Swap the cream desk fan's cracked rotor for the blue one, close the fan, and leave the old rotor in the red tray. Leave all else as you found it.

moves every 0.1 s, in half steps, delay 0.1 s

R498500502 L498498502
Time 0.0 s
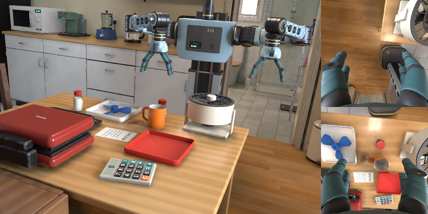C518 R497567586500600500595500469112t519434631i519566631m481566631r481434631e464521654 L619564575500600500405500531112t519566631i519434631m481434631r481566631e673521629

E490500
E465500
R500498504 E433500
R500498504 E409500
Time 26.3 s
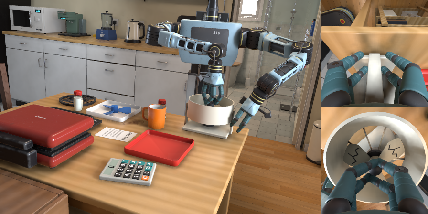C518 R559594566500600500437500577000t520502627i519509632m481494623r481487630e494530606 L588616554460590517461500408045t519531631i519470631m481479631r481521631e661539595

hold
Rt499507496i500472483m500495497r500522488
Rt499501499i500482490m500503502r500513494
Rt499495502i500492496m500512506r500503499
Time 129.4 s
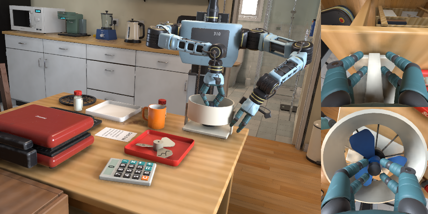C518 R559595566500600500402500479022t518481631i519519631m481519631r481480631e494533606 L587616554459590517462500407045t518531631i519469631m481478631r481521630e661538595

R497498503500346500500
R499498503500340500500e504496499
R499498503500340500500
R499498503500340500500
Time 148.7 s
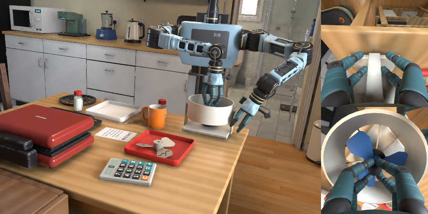C518 R559595566499600500519500402002t519492631i519510630m481512631r481489630e494533606 L587616554459590517462500407045t518531631i519469631m481478631r481521630e661539595

R497500503500650500500i500501500e502498499
R497500503500652500500r500500501
R496500501500652500500i500501500
R496498501498648501500
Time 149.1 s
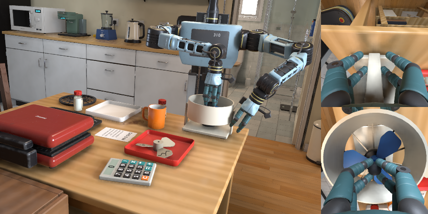C518 R559595566500600500440500420004t519490632i519510630m481512631r481489630e494533606 L587616554459590517462500407045t518531631i519469631m481478631r481521630e661539595

R497498503498636501500e502496499
R497498503500622500500m500498499
R497500503500604500500
R497500503500584500500
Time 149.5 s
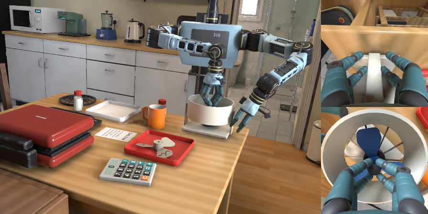C518 R559595566500600500401500483005t519489632i519510630m481512631r481489631e494532606 L587616554459590517462500407045t518531631i519469631m481478631r481521630e661539595

R499500503498556501500
hold
hold
hold
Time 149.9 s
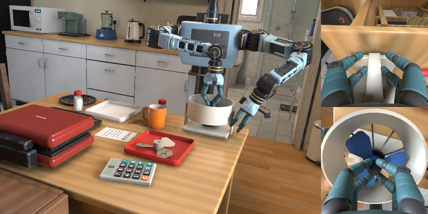C518 R559595566499600500401499514005t519489632i519510630m481512631r481490631e494533606 L587616554459590517462500407045t518531631i519469631m481478631r481521630e661539595

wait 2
Rt500502499m500499500
R496498501500498500500t500498499i500504500m500502500r500496500
R496498501500494500500t500494499i500507500m500506500r500493500
R496498501500490500500t500493500i500508501m500507500r500492501
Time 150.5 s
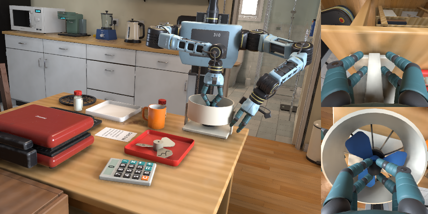C518 R559595566499600500401499513010t519487631i519513630m481513631r481488630e494533606 L587616554459590517462500407045t518531631i519469631m481478631r481521630e661539595

R499498503499472498500t500494500m500505500r500493501
R499500503499450498500t500497500r500495500
R499500503500416500500r500498500
R499498503500390500500e506498498
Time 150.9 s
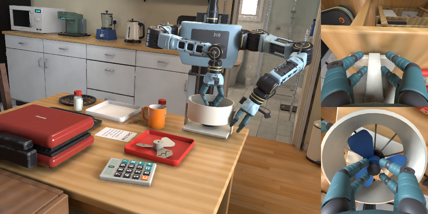C518 R559595566500600500401500489021t519481631i519518631m481518631r481481631e494533606 L587616554459590517462500407045t518531631i519469631m481478631r481521630e661539595

R499498503500372500500r500501500
R499498503500364500500
R499498503500362500500
R499498503502360499500e504496499
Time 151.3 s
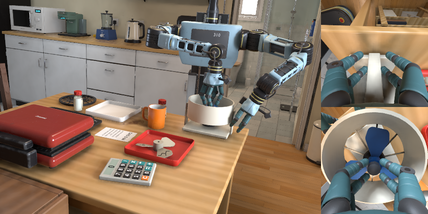C518 R559595566500600500434500425021t519481631i519518631m481518631r481481631e494533606 L587616554459590517462500407045t518531631i519469631m481478631r481521630e661539595

R499498503502360499500
R497498503500360500500
R497498503500360500500
R497498503500368500500
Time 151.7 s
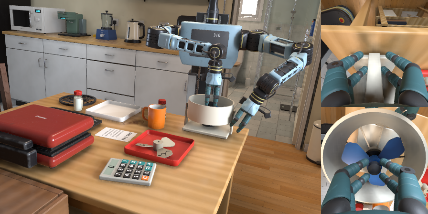C518 R559595566500600500506500400021t519481631i519518631m481518631r481482631e494533606 L587616554459590517462500407045t518531631i519469631m481478631r481521630e661539595

R499498503500404500500
R499500503500446500500
hold
hold
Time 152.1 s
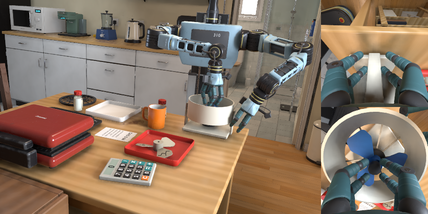C518 R559595566500600500546500411021t519481631i519518631m481518631r481482631e494534606 L587616554459590517462500407045t518531631i519469631m481478631r481521630e661539595

hold
hold
R499498503t500505500i500494500m500495500r500505500
R499498503500502500500
Rt500505500i500494500m500495500r500505500
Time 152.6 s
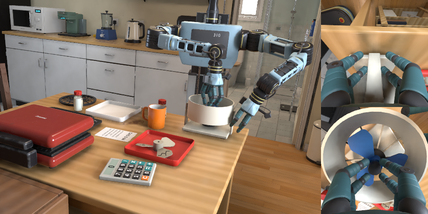C518 R559595566500600500546500411014t519485631i519515631m481515631r481485631e494534606 L587616554459590517462500407045t518531631i519469631m481478631r481521630e661539595

R499498503500504500500i500498500
R499498503500508500500t500510496i500485493m500486494r500514494e504492499
R499498503500516500500t500519489i500470482m500472483r500529483
R499498503500538500500t500515492i500476486m500478487r500523487
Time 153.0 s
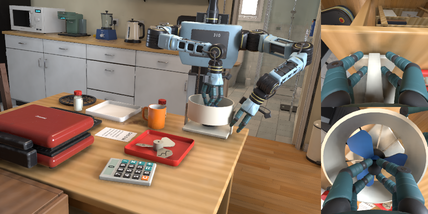C518 R559595566499600500543501410001t519492629i519508629m481508629r481492629e494533606 L587616554459590517462500407045t518531631i519469631m481478631r481521630e661539595

R497498503499564498500t500513493i500477487m500479488r500521488
R497496503497590499500t499514493i500474484m500476486r500524485
R497496503498606501500t499517490i500470479m500472481r500528480
R497496503500616500500t499520488i500468476m500469477r500531476e504498499
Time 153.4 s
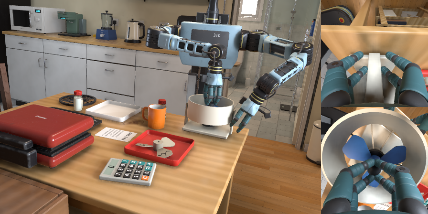C518 R559595566500600500502500400000t520494627i519505628m481506628r481494628e494533606 L587616554459590517462500407045t518531631i519469631m481478631r481521630e661539595

R497498503500622500500t499521487i500467474m500467475r500533474
R497498503500624500500i500467473m500467474
R500498504500626500500t499520488i500469476m500469476r500531476
R499496503498628501500i500471478m500469477r500529478e506496498 Lm500517493r500476491
